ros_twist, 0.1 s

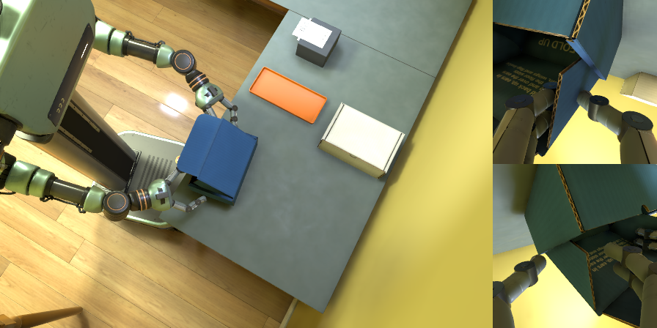R 388 -102 106, 78 53 -35, -44 85 30, 70, tips 0 -41 146, 12 40 146, -12 51 145. L 436 98 119, 75 -56 -34, 48 83 -30, 0, tips 0 11 144, 12 -5 145, -12 -8 147. Base. Camera 594 -303 1198, -8 27 -96, 97 25 -1

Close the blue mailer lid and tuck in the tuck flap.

right_twist: {linear: {x: -0.030, y: -0.167, z: 0.030}, angular: {x: 0.00, y: 0.00, z: 0.00}}
right_gripper: {position: 0.066}
right_thumb: {thumb_x: 0.000, thumb_y: 0.000, thumb_z: 0.000}
right_index: {index_x: 0.000, index_y: 0.000, index_z: 0.000}
right_middle: {middle_x: 0.000, middle_y: 0.000, middle_z: 0.000}
left_twist: {linear: {x: -0.004, y: 0.002, z: 0.002}, angular: {x: 0.00, y: 0.00, z: 0.00}}
left_gripper: {position: 0.000}
left_thumb: {thumb_x: 0.000, thumb_y: 0.000, thumb_z: 0.000}
left_index: {index_x: 0.000, index_y: 0.000, index_z: 0.000}
left_middle: {middle_x: 0.000, middle_y: 0.000, middle_z: 0.000}
cmd_vel: {linear: {x: 0.000, y: 0.000}, angular: {z: 0.00}}
